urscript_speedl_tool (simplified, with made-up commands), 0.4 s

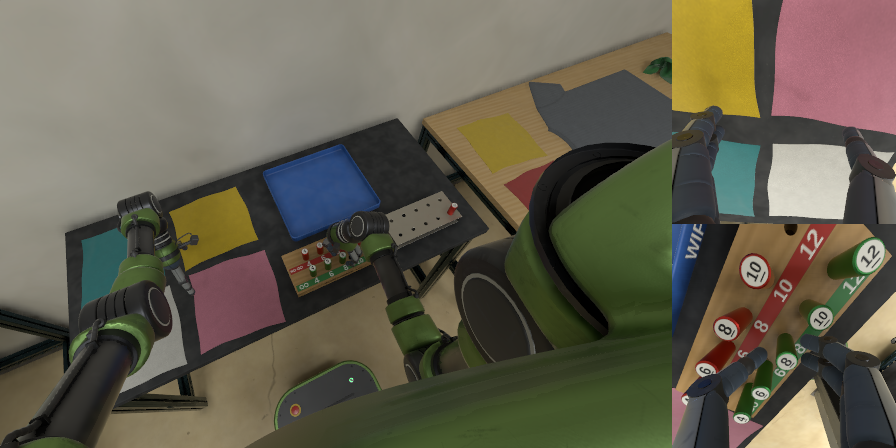R 19 878 397, 1 100 -3, 90 -2 -43, 36, tips 0 -27 145, 12 26 147, -12 26 147. L -444 860 347, 0 100 0, 43 0 -90, 126, tips 0 75 145, 12 -74 147, -12 -74 147. Base. Camera 945, 0 86 50, 100 0 0

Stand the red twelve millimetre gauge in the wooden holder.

right: speedl(in_tool([-0.001, 0.003, -0.049, 0.00, 0.00, 0.00]), a=5)
right: rq_move(181)
right: set_thumb([0.000, 0.000, 0.000])
right: set_index([0.000, 0.000, 0.000])
right: set_middle([0.000, 0.000, 0.000])
left: speedl(in_tool([0.000, 0.000, 0.000, 0.00, 0.00, 0.00]), a=5)
left: rq_move(0)
left: set_thumb([0.000, 0.000, 0.000])
left: set_index([0.000, 0.000, 0.000])
left: set_middle([0.000, 0.000, 0.000])
set_base([0.000, 0.000, 0.000])
